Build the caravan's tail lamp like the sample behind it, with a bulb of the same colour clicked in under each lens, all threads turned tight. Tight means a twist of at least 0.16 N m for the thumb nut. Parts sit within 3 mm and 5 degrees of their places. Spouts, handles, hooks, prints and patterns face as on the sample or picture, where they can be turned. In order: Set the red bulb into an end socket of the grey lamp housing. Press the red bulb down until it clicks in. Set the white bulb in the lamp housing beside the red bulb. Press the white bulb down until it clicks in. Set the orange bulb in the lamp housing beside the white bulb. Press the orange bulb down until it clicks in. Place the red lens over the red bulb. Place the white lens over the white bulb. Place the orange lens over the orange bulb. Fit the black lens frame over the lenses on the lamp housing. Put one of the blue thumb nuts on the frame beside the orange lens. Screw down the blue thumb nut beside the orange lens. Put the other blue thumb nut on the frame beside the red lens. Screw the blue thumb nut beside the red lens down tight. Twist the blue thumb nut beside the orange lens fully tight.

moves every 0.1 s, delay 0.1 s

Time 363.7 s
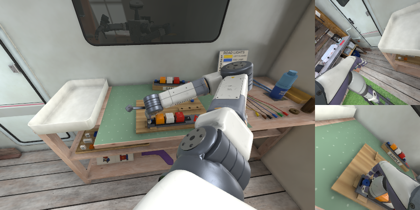C539 R489623374499600501487499599011t517527624i516562626m506545570r490542562l478541556e572547352 L378572304500600500585500448096t515512623i521394624m504394625r487393622l472396602e387553214 E441539

Rt495497500i505502500
Rt488501500i511498500
Rt485506500i515494500
Rt488508499i511493499
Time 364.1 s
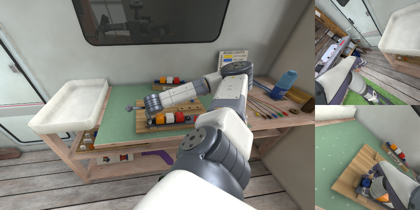C539 R489622374499600501487499599016t511524625i521565626m506545570r490542562l478541556e572547352 L378572304500600500585500448096t515512623i521394624m504394625r487393622l472396602e387553214 E441539

Rt496509499i504492499
Rt504509499i497491498
Rt508511499i494490498
Rt509507500i495493498
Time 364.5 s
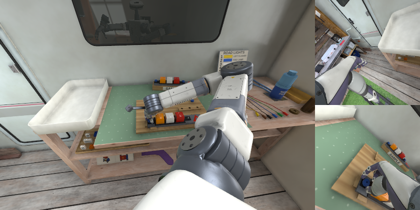C539 R489623373499600501487499599003t501532624i530555625m506545570r490542562l478541556e572547352 L378572304500600500585500448096t515512623i521394624m504394625r487393622l472396602e387553214 E441539

Ri495495498
Rt508506499i495496498
Rt510506498i495496497
Rt511507498i495496498
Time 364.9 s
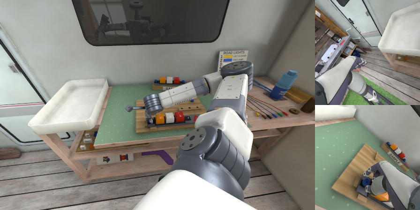C539 R489622373499600501487499599003t504532625i527555625m506545570r490542562l478541556e572547352 L378571304500600500585500448096t515512623i521394624m504394625r487393622l472396602e387553214 E441539

Rt511507497i494495497
Rt510508497i494494497
Rt510509497i495492497
hold
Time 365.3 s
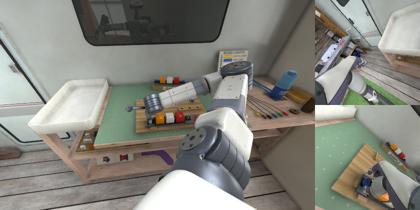C539 R489623374499600501487499599009t512528624i520561625m506545570r490542562l478541556e572547352 L378572304500600500585500448096t515512623i521394624m504394625r487393622l472396602e387553214 E441539

Rt503500500i497501500
Rt501497500i498504500
Rt501496500i499505500
Rt497497500i502503500
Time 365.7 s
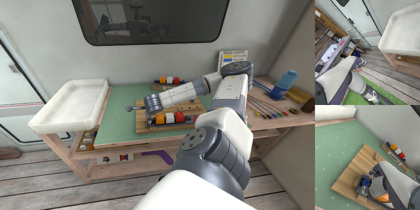C539 R489623374499600501487499599013t516526624i515563626m506545570r490542562l478541556e572547352 L378571304500600500585500448096t515512623i521394624m504394625r487393622l472396602e387553214 E441539

Rt491500500i509500500
Rt485504500i513496500
Rt486508500i514493500
Rt493508500i507492500
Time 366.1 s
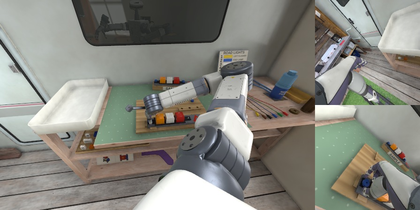C539 R489623374499600501487499599015t507525624i524565626m506545570r490542562l478541556e572547352 L378571304500600500585500448096t515512623i521394624m504394625r487393622l472396602e387553214 E441539

Rt501509499i499491498
Rt507510499i494490497
Rt508510499i494491497
Rt509506500i496495499
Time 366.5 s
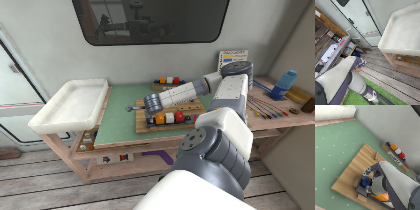C539 R489623373500600501487499599001t502533624i529554624m506545570r490542562l478541556e572547352 L378571304500600500585500448096t515512623i521394624m504394625r487393622l472396602e387553214 E441539

Rt509506499i496496498
Rt510506499i495496498
Rt510506498i494496497
Rt511507498i494495498
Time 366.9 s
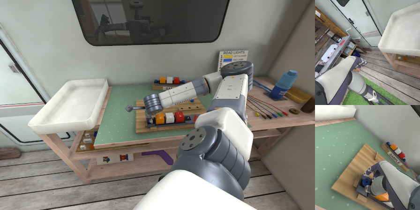C539 R489622373499600501487499599003t504532625i527556625m506545570r490542562l478541556e572547352 L378571304500600500585500448096t515512623i521394624m504394625r487393622l472396602e387553214 E441539

Rt510508497i494494497
Rt510509497i495493497
Rt509510497i496492497
hold
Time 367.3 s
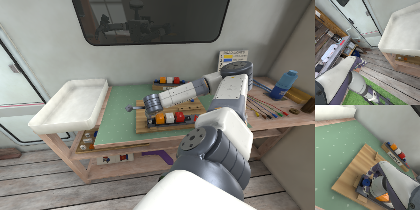C539 R489623374499600501487499599009t512528624i519561625m506545570r490542562l478541556e572547352 L378572304500600500585500448096t515512623i521394624m504394625r487393622l472396602e388553214 E441539

Rt503498500i498503500
Rt503495500i499505500
Rt500496500i500505500
Rt493498500i506502500
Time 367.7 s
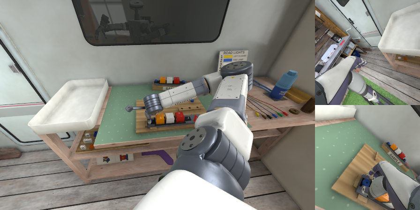C539 R489623374499600501487499599013t517526624i515563625m506545570r490542562l478541556e572547352 L378572304500600500585500448096t515512623i521394624m504394625r487393622l472396602e388553214 E441539

Rt487503500i512498500
Rt485507500i514494500
Rt490508500i510493500
Rt498508499i502492499
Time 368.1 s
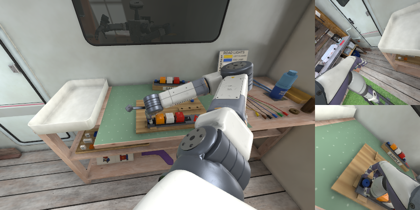C539 R489623374500600501487499599012t504526625i527563625m506545570r490542562l478541556e572547352 L378572304500600500585500448096t515512623i521394624m504394625r487393622l472396602e387553214 E441539

Rt505510499i496490498
Rt508511499i493489498
Rt509507500i496494499
Rt509507499i496495498
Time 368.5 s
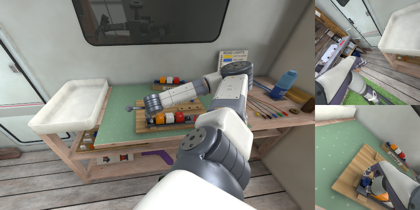C539 R489623373499600501487499599002t502532624i528555625m506545570r490542562l478541556e572547352 L378571304500600500585500448096t515512623i521394624m504394625r487393622l472396602e387553214 E441539

Rt509507498i496495497
Rt509507498i494495497
Rt511507498i494495497
Rt512507498i494495497
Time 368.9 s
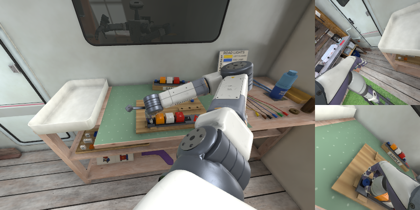C539 R489623373499600501487499599004t504531624i526556625m506545570r490542562l478541556e572547352 L378572304500600500585500448096t515512623i521394624m504394625r487393622l472396602e387553214 E441539

Rt513508497i494494497
Rt512509498i495493498
hold
Rt506507498i499494498
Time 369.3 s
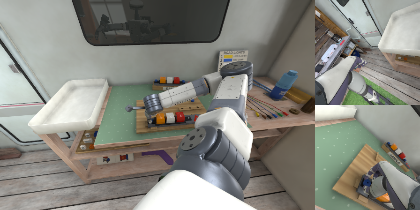C539 R489623373499600501487499599008t511529624i518559625m506545570r490542562l478541556e572547352 L378572304500600500585500448096t515512623i521394624m504394625r487393622l472396602e388553214 E441539

Rt505501499i499500499
Rt505495500i498506500
Rt504495500i498507500
hold
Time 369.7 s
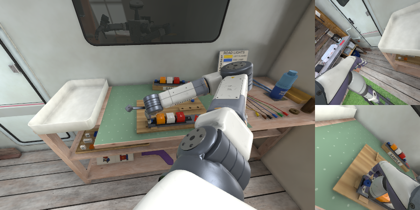C539 R489623374499600501487499599010t516528624i516561625m506545570r490542562l478541556e572547352 L378572304500600500585500448096t515512623i521394624m504394625r487393622l472396602e388553214 E441539

Rt499498500i500502500
hold
Rt499500500
Ri500501500m500500501
Rt499502500i500502500m500500502r500500502l500500502
Rm500500502
Rt499497501i499506500m500500502
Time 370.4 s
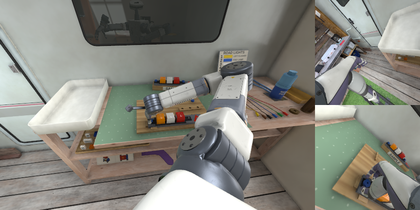C539 R489622374499600501487499599016t516524624i516567625m506545571r490542563l478540557e572547352 L378571304500600500585500448096t515512623i521394624m504394625r487393622l472396602e387553214 E441539

R500498500m500500502r500499501l500499501
R500495500
R501489501t500498500m500499501r500499501
R503484502m500499501r500499501l501500501
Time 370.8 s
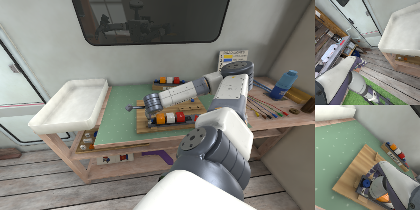C539 R489621373499600501487499599022t515521625i515573625m506545573r490541564l478540559e572547351 L378572304500600500585500448096t515512623i521394624m504394625r487393622l472396602e387553214 E441539

R507479505r500499501
R511477508l501500501
R518478513500499500500r500500501
R526480518499498500500
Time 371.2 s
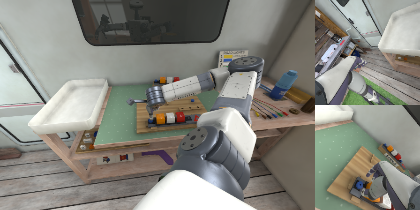C539 R492614376499600501487499599023t515521624i515573625m506544574r490540566l479540560e575542349 L378572304500600500585500448096t515512623i521394624m504394625r487393622l472396602e387553214 E441539

R534486524499498500500
R540490529500498500500
R544497532500498500500
R546501534500497500500
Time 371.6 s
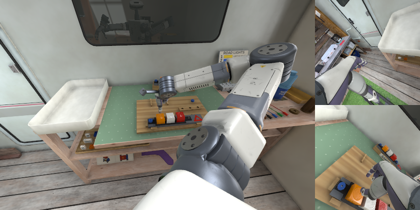C539 R506608385500600501484499599023t515520624i515573625m506544574r490540566l479539560e583530339 L378571304500600500585500448096t515512623i521394624m504394625r487393622l472396602e387553214 E441539

R547506534
R547508534500497500500e507489485
R548511534
R548512534500498500500
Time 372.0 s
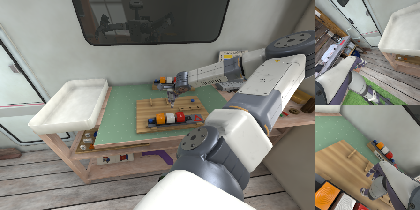C539 R523611398500600500481500598023t515520624i515573625m506544574r490540566l479539560e587523331 L378571304500600500585500448096t515512623i521394624m504394625r487393622l472396602e387553214 E441539

R547513534500498499500
R546513534500497499500
R546512534
R547512534501498500500
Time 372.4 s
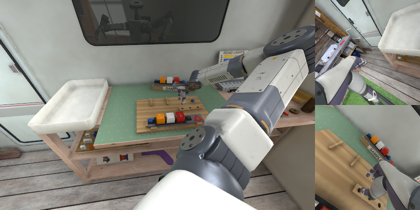C539 R542616411500600499478501597023t515520624i515573625m506544574r490540566l479539560e586521331 L378571304500600500585500448096t515512623i521394624m504394625r487393622l472396602e387553214 E441539

R545512532501498500500
R542511530500497500500
R534510525
R526507519500498500500
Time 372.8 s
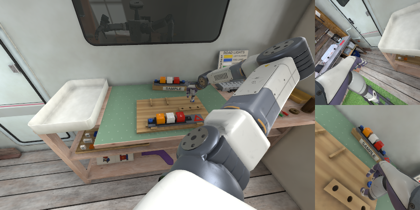C539 R558620423500600499475500597023t515520624i515573625m506544574r490540566l479539560e587527333 L378571304500600500585500448096t515512623i521394624m504394625r487393622l472396602e387553214 E441539

R516505511
R511503507
R506501504
hold
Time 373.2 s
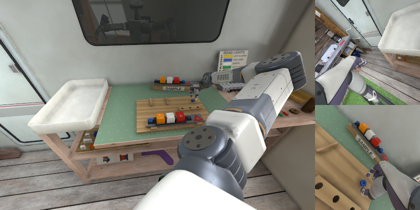C539 R565622428500600500474500597023t515520624i515573625m506544574r490540566l479539560e589535334 L378571304500600500585500448096t515512623i521394624m504394625r487393622l472396602e388553214 E441539

R501500501
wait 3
R499502500
R499505500
R499509500
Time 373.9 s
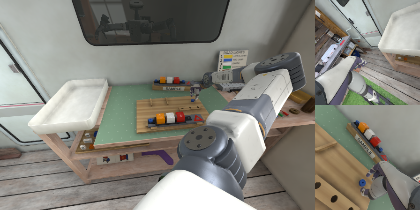C539 R565622428500600500474500597023t515520624i515573625m506544574r490540566l479539560e589536334 L378571304500600500585500448096t515512623i521394624m504394625r487393622l472396602e387553214 E441539

R499511500
R500511500
R500509500
R500505500
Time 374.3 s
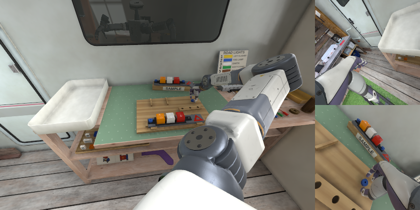C539 R565626428500600500474500597023t515520624i515573625m506544574r490540566l479539560e589537335 L378571304500600500585500448096t515512623i521394624m504394625r487393622l472396602e387553214 E441539

R500503500
hold
hold
hold
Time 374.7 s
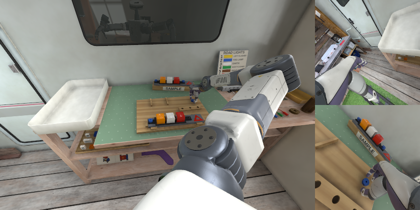C539 R565627428500600500474500597023t515520624i515573625m506544574r490540566l479539560e588538336 L378571304500600500585500448096t515512623i521394624m504394625r487393622l472396602e387553214 E441539

Rt500511500i501489500
Rt500505499i500496499r500500499l500500499
Rt500504500i500497500r499500500l500499500
Rt500504500i500496500
Rt500503500i500497500
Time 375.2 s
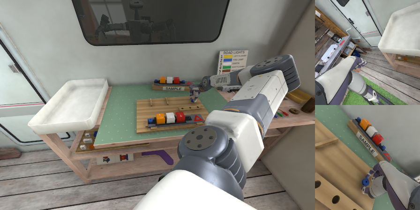C539 R565627428500600500474500597013t515527624i515567625m506544574r490540566l479539559e588538336 L378571304500600500585500448096t515512623i521394624m504394625r487393622l472396602e387553214 E441539

Rt500504500i500495500
Rt500503499i500497499l500500499
Rt501508498i501492498m500500497r500500497l500500498
Rt501511497i502490497l501500497
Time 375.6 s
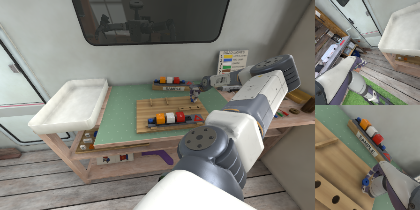C539 R565627428500600500474500597011t515529625i515565626m506544574r490540566l479539560e588538336 L378571304500600500585500448096t515512623i521394624m504394625r487393622l472396602e387553214 E441539

Rm500500497r501500497l501501497
R500499499t501511497i502489497m500500497r500500497l501501497
R500497499i501489497m500500497r500500497
R499494497m500500497r500500497l500500498
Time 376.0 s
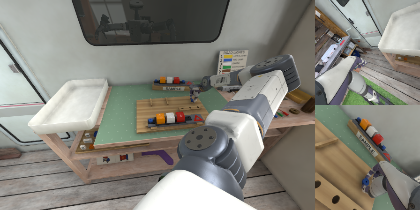C539 R565627428500600500474500597009t515530624i516564625m507544570r490540562l479540556e588538336 L378571304500600500585500448096t515512623i521394624m504394625r487393622l472396602e387553214 E441539

R498491495m500500497r500501497l500500498
R496489489
R494487484501501500500m500500497r500501497l500501498
R492488477500502500500
